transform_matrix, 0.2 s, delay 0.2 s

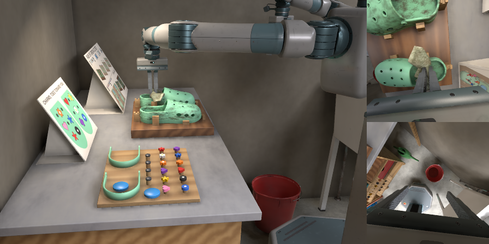R 507 -124 248, 0 0 -100, 0 -100 0, 128. L 683 484 85, -1 0 -100, 52 86 -1, 9. Base. Camera -581 1276 501, 75 -57 -34, -60 -80 0
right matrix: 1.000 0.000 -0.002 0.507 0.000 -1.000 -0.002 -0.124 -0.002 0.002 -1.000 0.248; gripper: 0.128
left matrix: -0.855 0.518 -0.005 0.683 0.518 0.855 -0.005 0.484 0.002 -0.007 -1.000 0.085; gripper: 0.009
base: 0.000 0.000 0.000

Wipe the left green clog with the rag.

right matrix: 1.000 0.000 -0.003 0.507 0.000 -1.000 -0.001 -0.125 -0.003 0.001 -1.000 0.248
left matrix: -0.857 0.515 -0.001 0.692 0.515 0.857 0.000 0.505 0.001 -0.001 -1.000 0.082; gripper: 0.004
